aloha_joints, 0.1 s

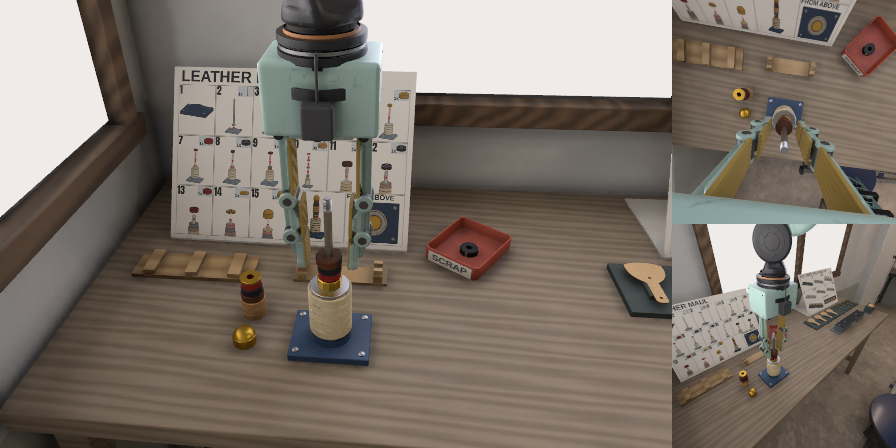R joints -48 55 78 0 47 -132, 654 692 164, 0 0 -100, -1 -100 0, 50. Torso joints 228. Camera 113 623 562, 83 9 -56, 10 -100 -2
[-0.836, 0.961, 1.362, 0.001, 0.820, -2.301, 0.28, 0.228]

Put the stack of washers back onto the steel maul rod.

[-0.836, 0.957, 1.362, 0.001, 0.824, -2.301, 0.28, 0.228]
